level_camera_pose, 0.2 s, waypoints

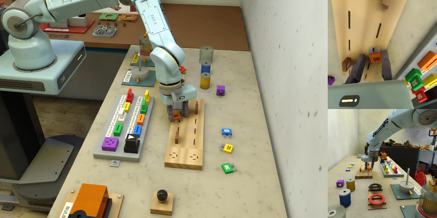R 27 587 723, 8 98 -16, -91 1 -40, 39. Camera 620, 0 61 79, 100 0 0
R507647431508598484409501460039

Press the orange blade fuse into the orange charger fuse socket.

R505640431510597480409501460039
